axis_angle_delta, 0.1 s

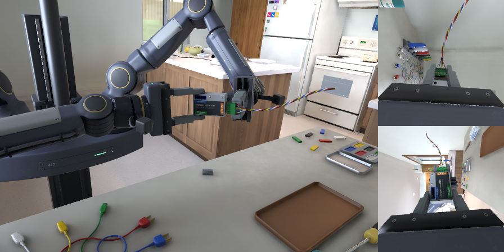R 467 220 237, 23 97 5, 10 3 -99, 50. L 530 281 238, 58 -81 3, -9 -3 100, 25. Camera 917 -122 409, -76 53 -38, 56 83 5

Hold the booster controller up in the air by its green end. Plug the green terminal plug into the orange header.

right position: 0.1 0.0 0.0; gripper: 4.0
left position: -0.3 -0.3 -0.1; rotation: -0.10 -0.99 -0.10 0.3; gripper: 0.0
